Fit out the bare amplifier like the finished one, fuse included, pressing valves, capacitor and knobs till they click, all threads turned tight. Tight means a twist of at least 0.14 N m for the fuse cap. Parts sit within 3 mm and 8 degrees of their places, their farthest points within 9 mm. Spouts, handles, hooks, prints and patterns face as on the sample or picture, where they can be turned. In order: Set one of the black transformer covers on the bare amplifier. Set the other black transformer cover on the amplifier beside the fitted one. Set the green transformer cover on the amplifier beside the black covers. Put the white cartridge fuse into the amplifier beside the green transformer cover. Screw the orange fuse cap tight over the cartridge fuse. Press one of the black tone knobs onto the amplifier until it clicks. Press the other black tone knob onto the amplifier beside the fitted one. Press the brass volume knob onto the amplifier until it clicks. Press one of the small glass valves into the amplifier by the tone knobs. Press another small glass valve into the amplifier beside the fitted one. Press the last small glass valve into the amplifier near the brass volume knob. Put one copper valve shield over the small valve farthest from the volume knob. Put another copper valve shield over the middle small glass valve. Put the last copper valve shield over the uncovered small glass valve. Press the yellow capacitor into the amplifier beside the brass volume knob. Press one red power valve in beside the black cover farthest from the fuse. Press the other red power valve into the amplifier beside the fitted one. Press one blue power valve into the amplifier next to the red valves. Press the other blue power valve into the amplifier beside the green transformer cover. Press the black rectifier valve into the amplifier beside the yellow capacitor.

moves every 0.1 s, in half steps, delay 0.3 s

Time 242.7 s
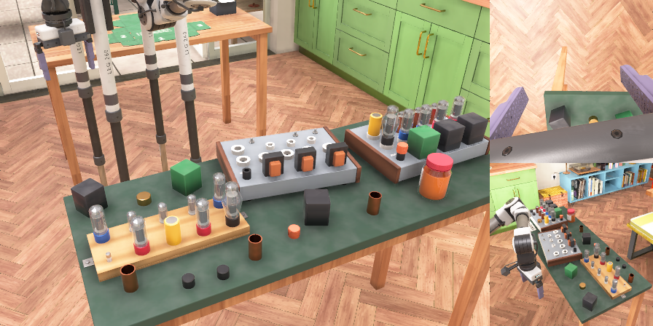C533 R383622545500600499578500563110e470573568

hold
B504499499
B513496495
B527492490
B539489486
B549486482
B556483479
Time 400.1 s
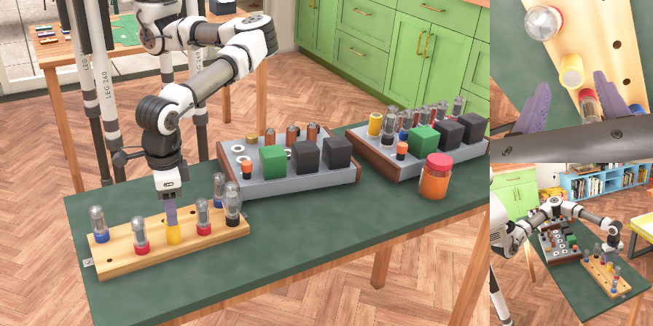C533 R460660444501600500474501597051e505591521

R500542500500500500460
R500526500500500500460
R500510500500500500460
R500502500
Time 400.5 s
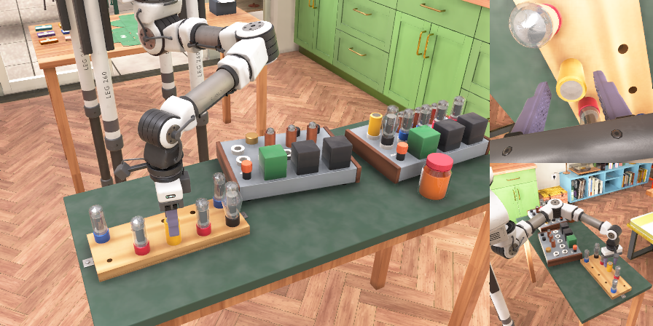C533 R460669445501600500474501597051e505594521

hold
R500500500500500500460
R500500500500500500490
R500500500500500500490
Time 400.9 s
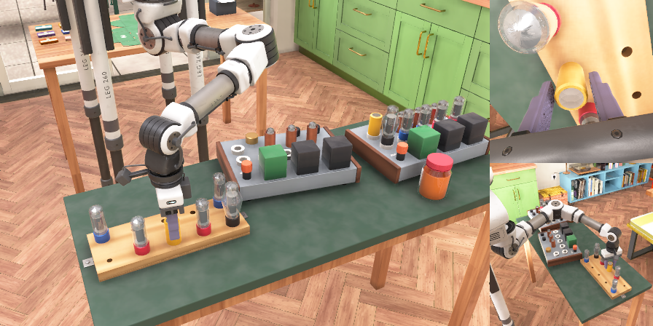C533 R460671445501600500474500597034e505596520

R500500500500500500490
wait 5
R500482500
R500466504
R500454528
R500454556
R503464581
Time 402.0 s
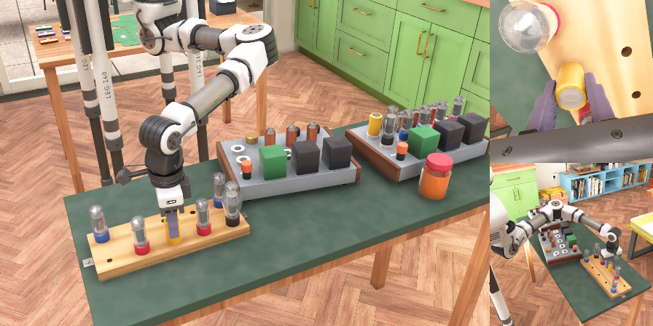C533 R460670445501600500474500597031e505596521

R506476595
R512482601
R518484602
R523484601
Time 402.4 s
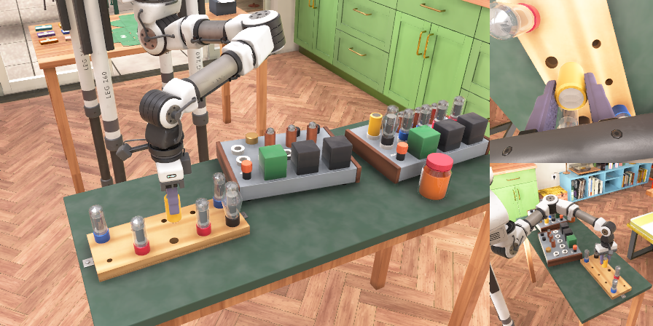C533 R460661455501600499474501597031e510589529

R528482599
R535484597
R542484596
R547484594
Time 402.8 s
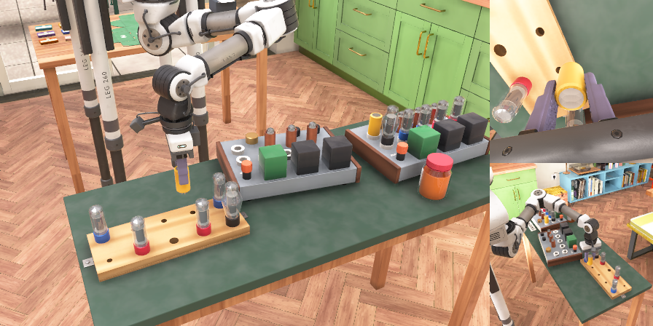C533 R463658474501600499474501597031e519584546

R551484589
R557484585
R562484582
R566484579
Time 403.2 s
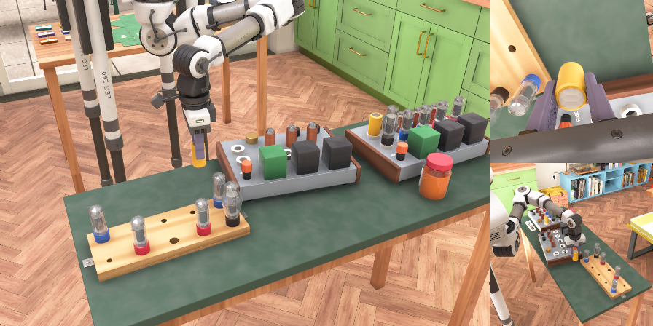C533 R472654498501600499474501597031e525581569

R567488571
R554500553
R537512536
R519512518
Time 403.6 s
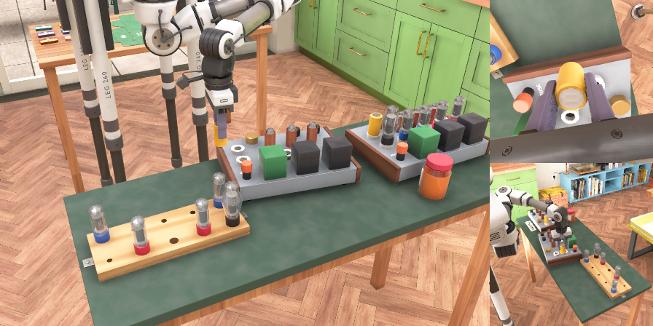C533 R483651514501600499474501597031e525581596

R507504505
hold
hold
R500520500
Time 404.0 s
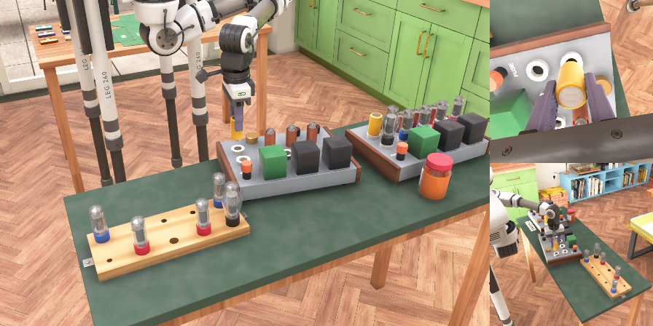C533 R493651524501600500474500596031e522583609

R500538500
R500540500
R500530500
R500524500
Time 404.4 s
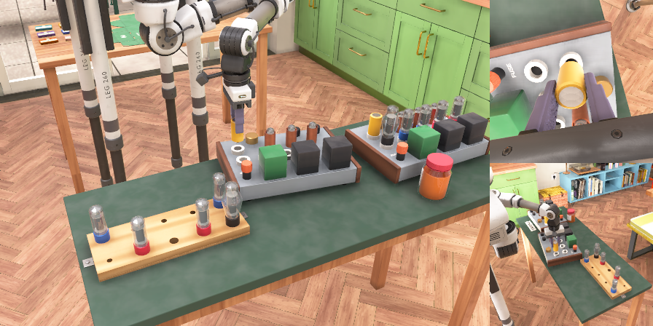C533 R493653524501600500474500597031e522584609

R500528500
R500536500
R500542500
R500540500
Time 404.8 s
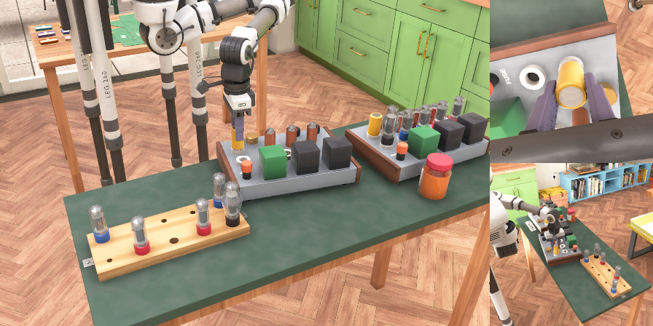C533 R493659524501600499474501597031e523586608

R501502498500500500500
hold
hold
hold
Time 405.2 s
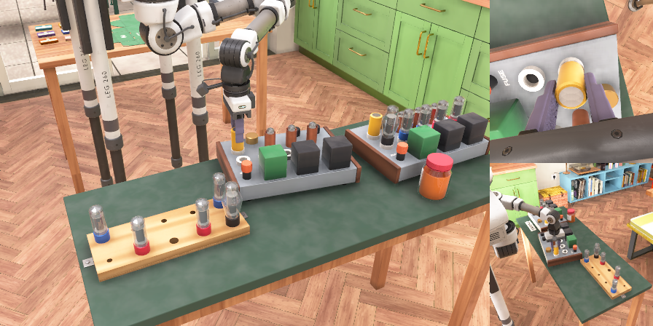C533 R493660524501600500474501597031e523587608

hold
hold
R501500498
hold
hold
R501500498500500500511
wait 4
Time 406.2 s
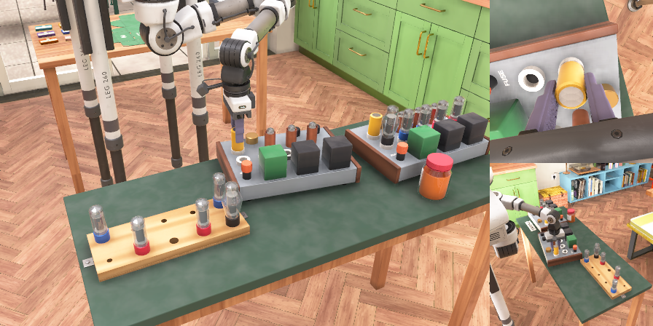C533 R493660524501600500474500597031e523587608

hold
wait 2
R501468498
R500436496500500500506
R498410489
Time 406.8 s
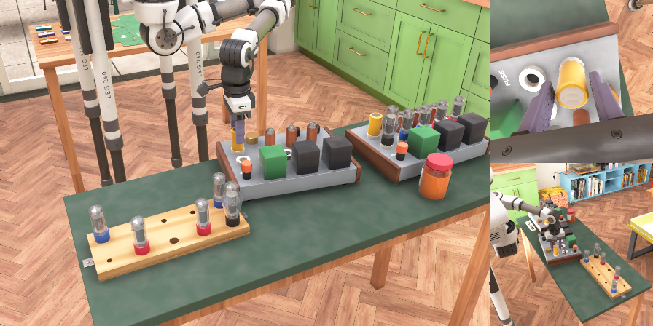C533 R494660524501600500474500597042e523587608

R494400478
R490406455
R483426433e513480423
R477464411e524508395
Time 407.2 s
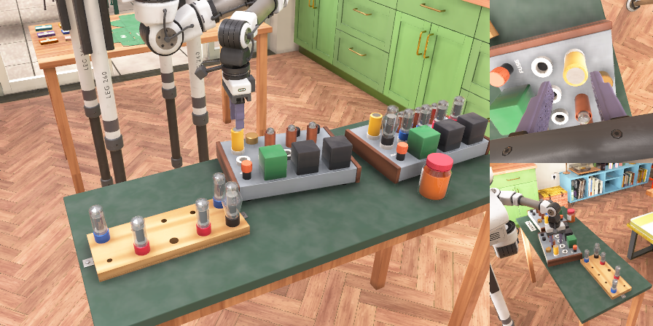C533 R493645522501600500474501597048e522581608

R474502397e519510381
R473524393e509508379
R472530395
R472534395
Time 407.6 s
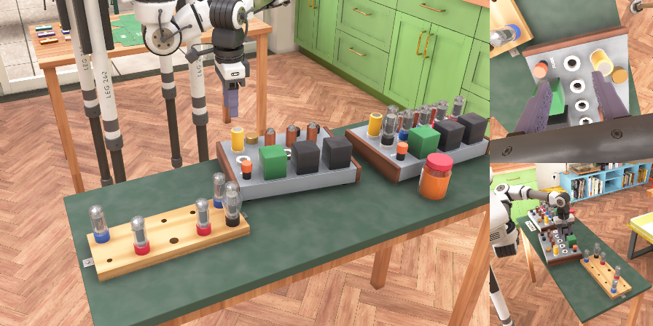C533 R489633507501600500474500597048e524577593

R473534393
R473534393
R474534395
R474536395
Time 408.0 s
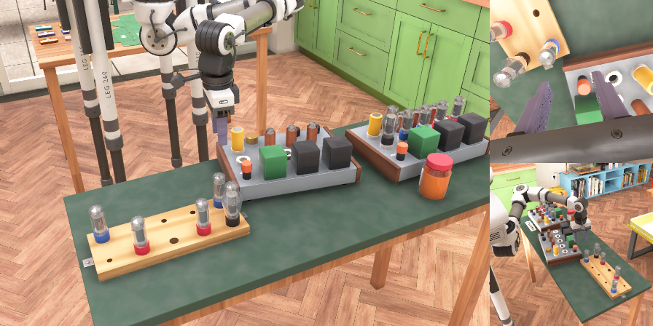C533 R484639484501600501474500597048e524579567

R475538398
R479538421
R488536448
R497524475
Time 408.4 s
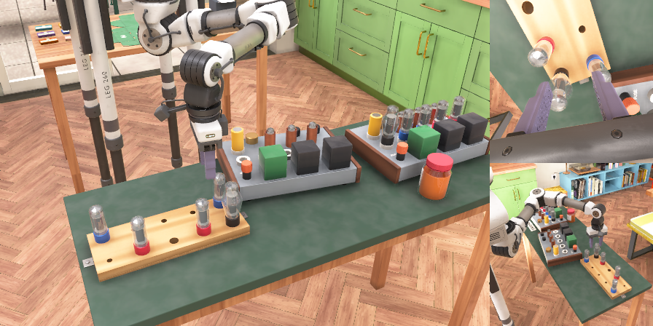C533 R478646461501600501474500597048e518583544

hold
R500502500
hold
R500504500
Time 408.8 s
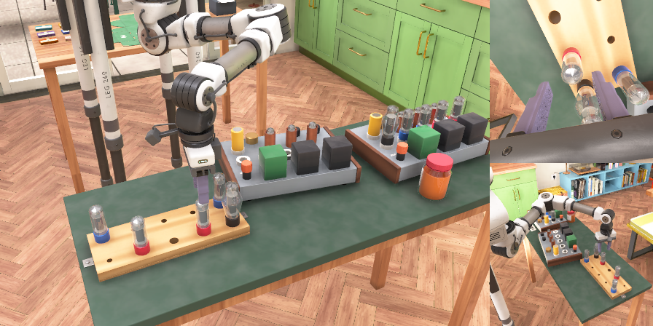C533 R476652452501600500474500597048e513588533

R502522501
R501542503
R499550502
R499542502500500500460
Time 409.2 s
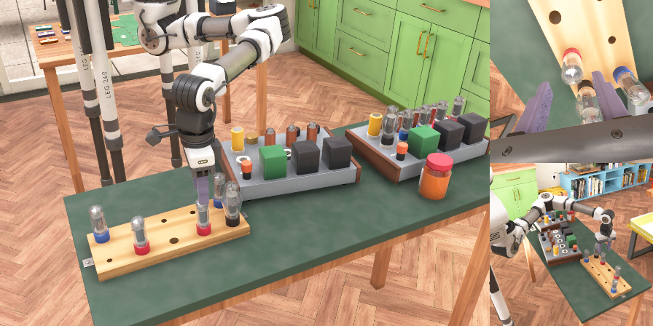C533 R476653452501600500474501597048e513588533

R499526502500500500460
R500510500498500499460
hold
R500500500500500500465
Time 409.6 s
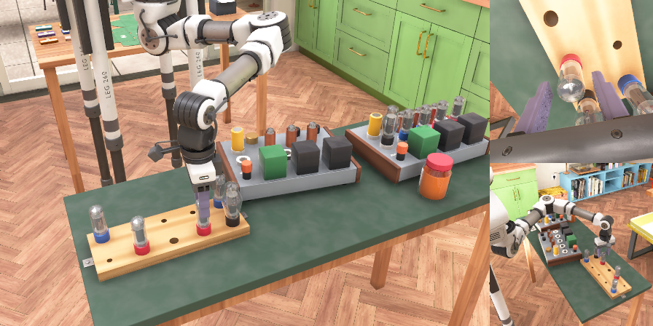C533 R476662452501600500474500597048e514592533

hold
hold
hold
hold
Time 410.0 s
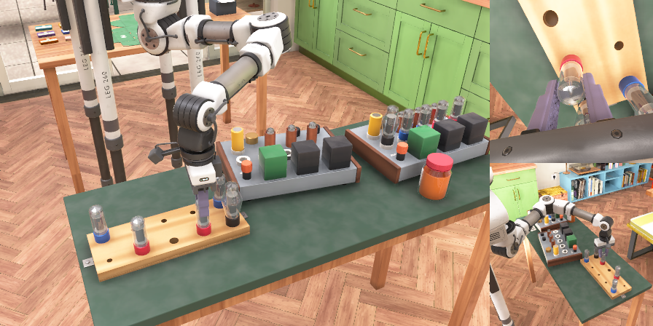C533 R476663452502600500474501597028e514593533

R500482500
R500458500
R501428503
R502408505
R505396510
R507392516
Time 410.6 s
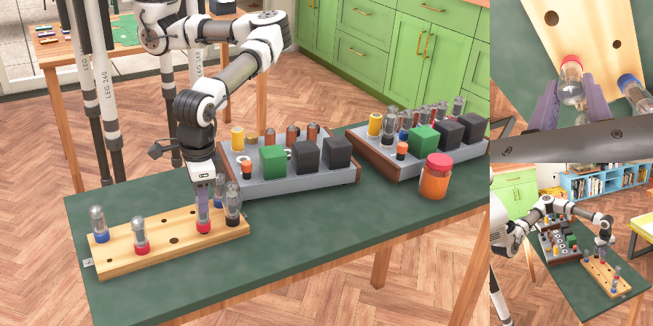C533 R476659452502600499474501597028e514591533

R512394528
R518402541
R528422560
R539444575
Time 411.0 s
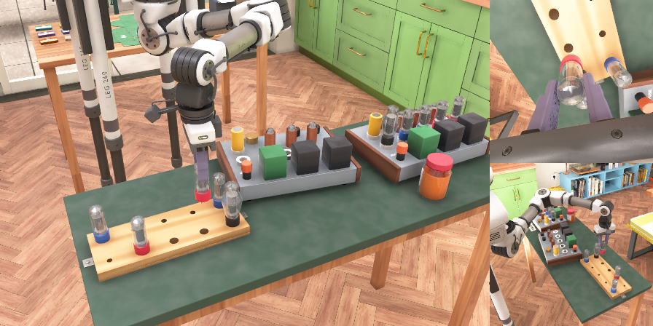C533 R477638454502600499474501597028e513580537

R551476589
R556500593
R561512590
R566516588
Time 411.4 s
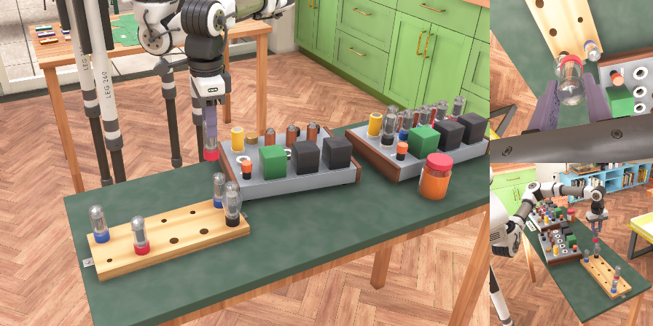C533 R482621467502600499474501596028e517572550

R572516584
R576514581
R580514576
R581516572
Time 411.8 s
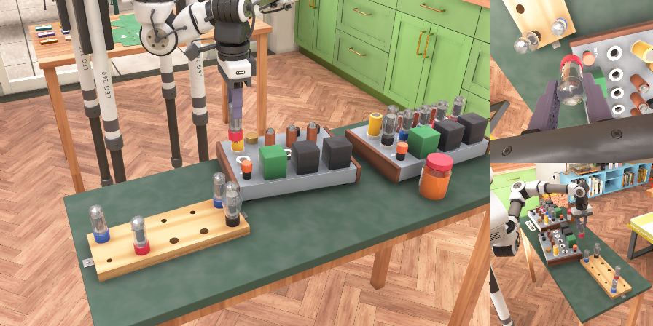C533 R495622486502600499474501596028e523574572

R585516568
R589514563
R593514558
R595514554
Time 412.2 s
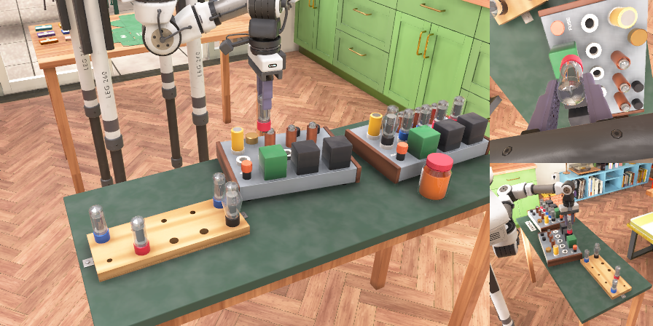C533 R512625503501600500474501596028e525579592

R597518549500500500500
R597524544
R592538538
R583554530
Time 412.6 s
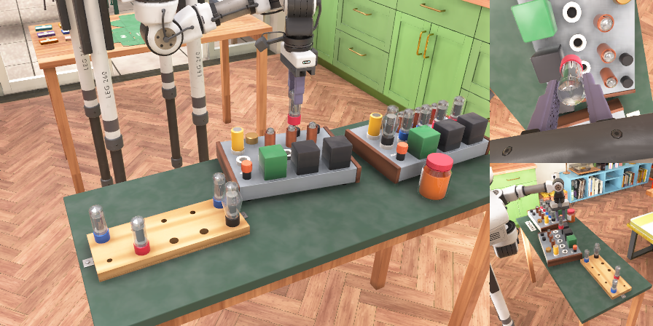C533 R532628517501600500474500596028e524585605

R554558517
R525554508
R508532501
hold
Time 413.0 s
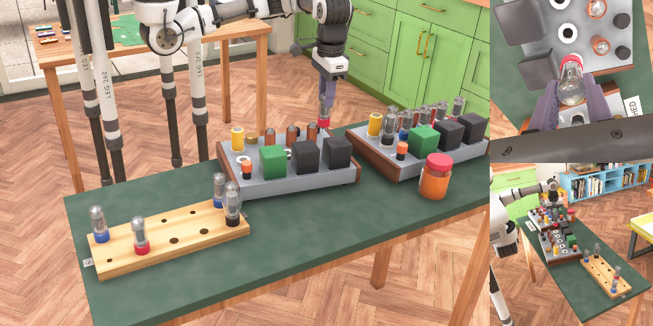C533 R552637525501600500474500596028e523591610

hold
hold
R500518500
R500536500
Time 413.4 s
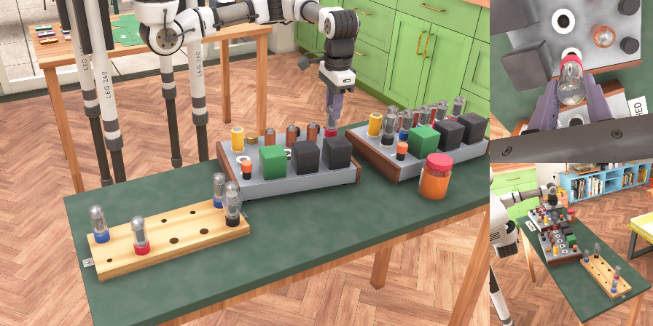C533 R555644526501600500474500597028e524595610

R500538500
R500528500
R500524500
R500522500
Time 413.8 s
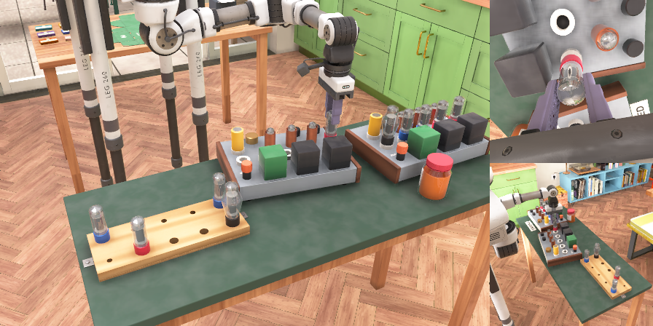C533 R555649526501600500474500597028e524597611

R500524500
R500532500
R501534498
hold
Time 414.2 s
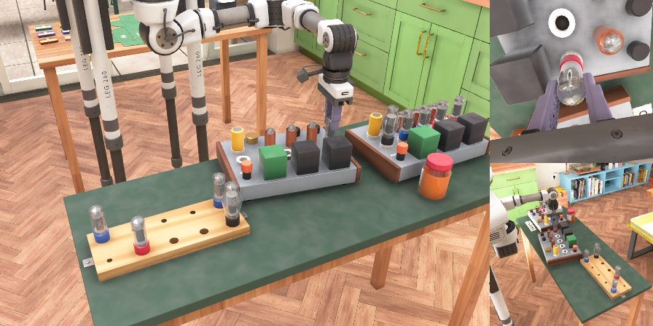C533 R555652526501600500474500597028e524599611

hold
R500514500
R500500500
R500496500
hold
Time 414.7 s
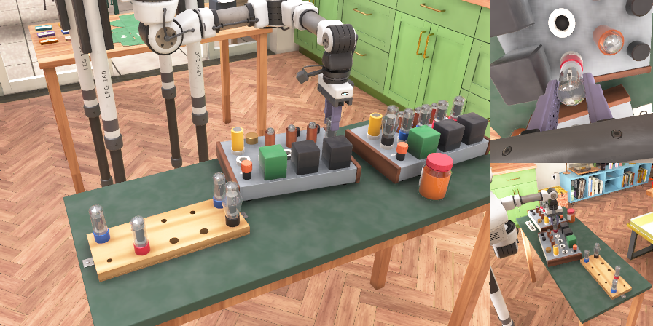C533 R555653526502600500474500597028e524599611

hold
R501496498501500503511
hold
hold
hold
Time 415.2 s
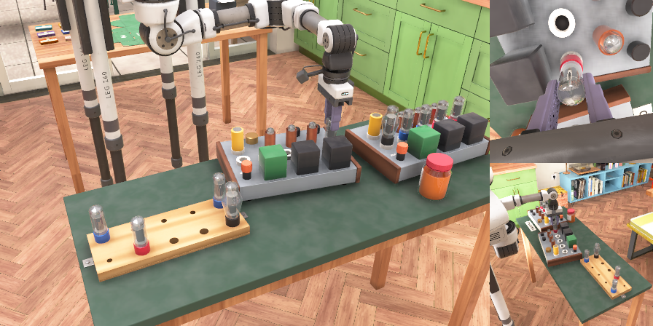C533 R555653526502600500474500597028e524599611

R500500500500500500500
hold
hold
R498470499
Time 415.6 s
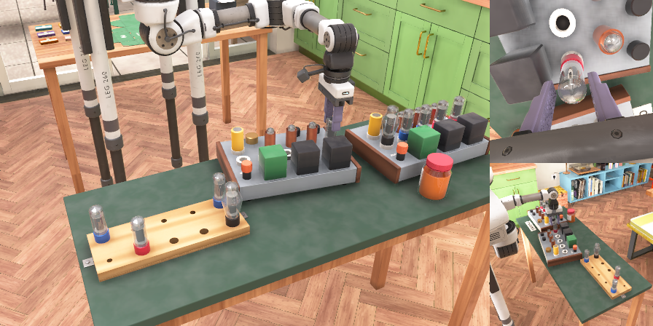C533 R555652526501600500474500597039e524599610

R494438498500500500509
R483414489
R472406478500502500500
R451422460
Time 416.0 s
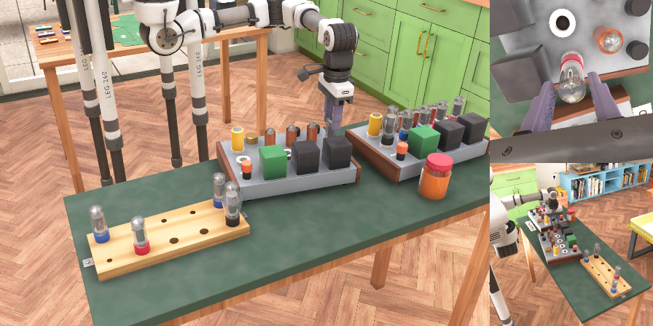C533 R555650526501600500474500597039e524597610

R431448445502502501500
R418482436
R414506434500502500500
R415518432
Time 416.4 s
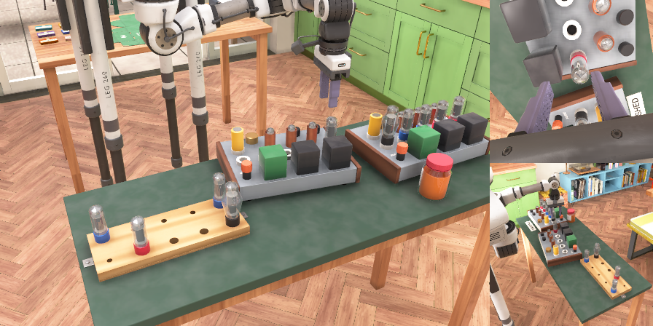C533 R549631521501600500475500597048e524588606

R413520432499502502500
R413520432499502502500
R413520432500502500500
R413520432500502500500
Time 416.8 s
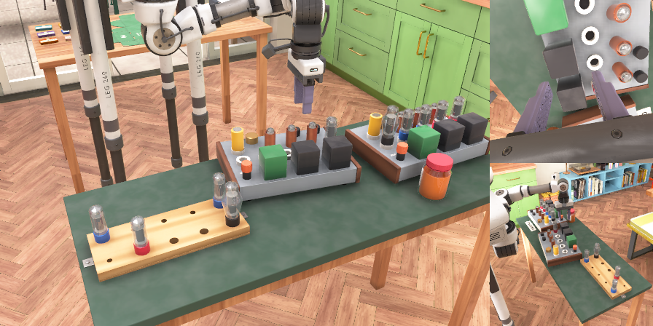C533 R533630509501600500476500597048e526585595

R413520432
R413518432498502499500
R413518432
R413518432499502502500
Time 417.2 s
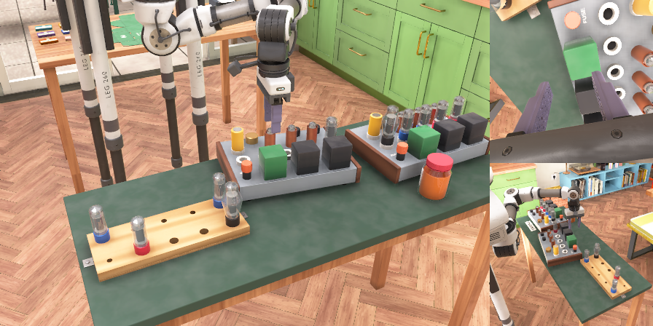C533 R512635492501600501477500597048e527584580

R415520432499502502500
R415520432
R413520432498502499500
R413518432
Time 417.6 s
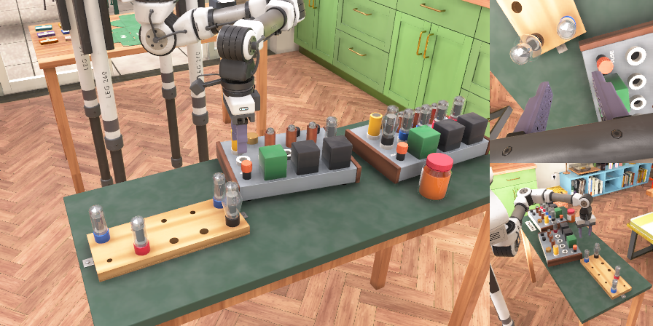C533 R493639477501600500479500598048e524584561

R412518434500502500500
R412520434
R413520432500504500500
R415520432
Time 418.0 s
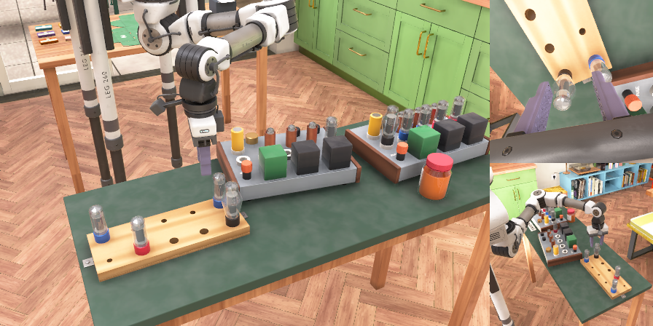C533 R475643462501600500480501598048e517585541

R418522436497502501500
R436526449
R457528466
R481520484
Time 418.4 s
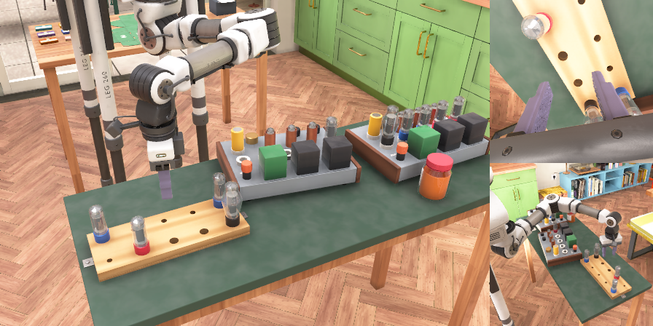C533 R456647447501600500482500598048e505588522

hold
hold
hold
hold
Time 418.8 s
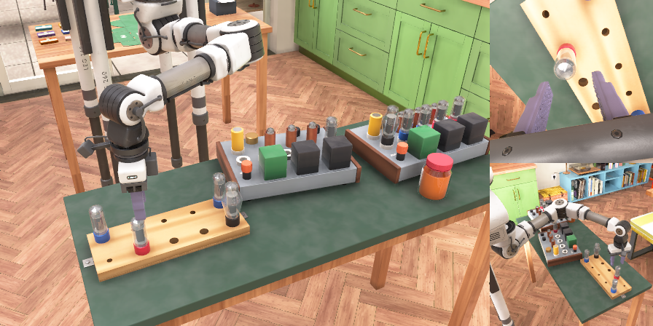C533 R446652439501600500482500598048e496591513

R496518494
R492538488
R494550489
R500548496500500500460
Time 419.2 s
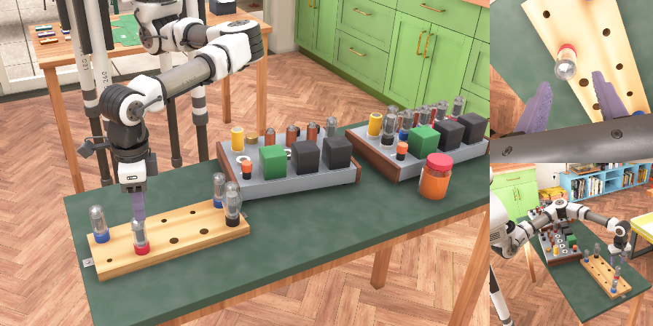C533 R446653439501600499482501598048e497591513

R500530500500500500460
R499512502500500500460
R500502500500500500460
R502500501500500500470
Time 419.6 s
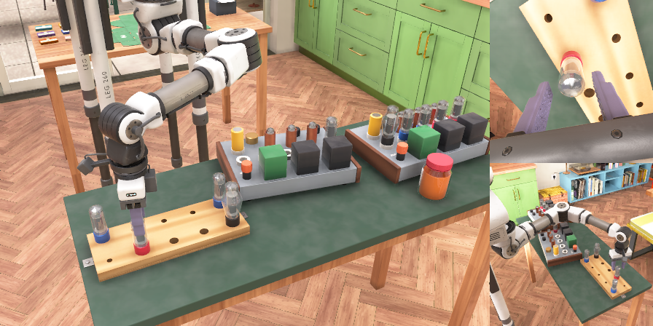C533 R445662437501600499482501598048e495596511

hold
R500500500
hold
hold
